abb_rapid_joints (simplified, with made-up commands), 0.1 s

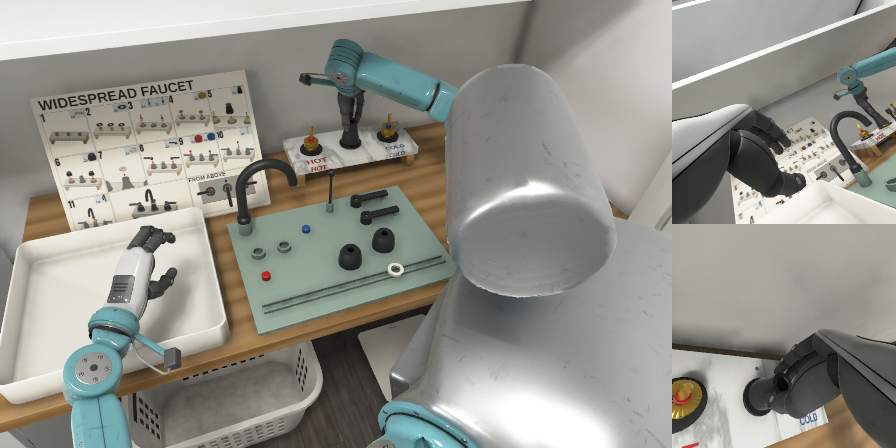R joints 92 48 -64 77 40 -109 88, 605 -456 123, 0 0 -100, 26 -97 0, 25, tips 15 26 124, 22 66 125, 4 67 125. L joints 48 42 -34 98 126 -29 -57, 588 109 148, 35 -78 -52, -37 39 -84, 40, tips 15 -19 124, 21 -75 125, 4 -74 125. Torso joints 230. Base. Camera 81 375 709, 40 -60 -69, -82 -57 2
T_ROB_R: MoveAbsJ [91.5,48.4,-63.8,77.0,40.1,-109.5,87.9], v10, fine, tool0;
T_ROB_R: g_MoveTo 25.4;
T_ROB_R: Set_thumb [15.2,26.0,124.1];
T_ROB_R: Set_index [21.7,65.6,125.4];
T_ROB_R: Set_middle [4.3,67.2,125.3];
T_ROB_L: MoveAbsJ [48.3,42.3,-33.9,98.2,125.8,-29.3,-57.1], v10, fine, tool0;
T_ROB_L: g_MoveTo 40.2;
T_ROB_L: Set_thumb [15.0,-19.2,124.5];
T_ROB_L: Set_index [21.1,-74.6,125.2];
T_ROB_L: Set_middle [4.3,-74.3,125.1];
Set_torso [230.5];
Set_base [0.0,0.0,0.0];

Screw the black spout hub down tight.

T_ROB_R: MoveAbsJ [91.6,47.8,-63.9,76.4,39.6,-110.7,89.4], v30, fine, tool0;
T_ROB_R: g_MoveTo 10.2;
T_ROB_R: Set_thumb [17.2,41.0,120.1];
T_ROB_R: Set_index [20.4,55.3,122.4];
T_ROB_R: Set_middle [4.5,61.3,123.4];
T_ROB_L: MoveAbsJ [48.2,42.3,-33.8,98.2,125.9,-29.3,-57.2], v10, fine, tool0;
T_ROB_L: g_MoveTo 40.4;
T_ROB_L: Set_thumb [14.5,-18.7,124.2];
T_ROB_L: Set_index [21.1,-74.7,125.2];
T_ROB_L: Set_middle [4.3,-74.7,125.1];
